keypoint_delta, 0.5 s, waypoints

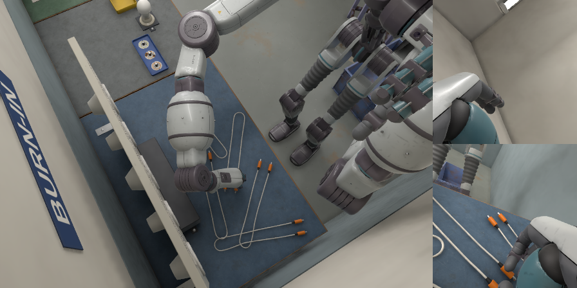R 60 1186 292, 1 100 0, 99 -1 14, 6, tips 24 39 133, 27 78 136, 9 54 93. L 204 375 179, -79 27 -55, 22 96 15, 119, tips 21 14 152, 30 -130 154, 6 -130 154. Base. Camera 2021, 2 94 35, 100 -2 0

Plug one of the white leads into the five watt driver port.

R496528514496501499505501500t500500500i500500500m500500500 L500500500t500500500i500500500m500500500 B500500500
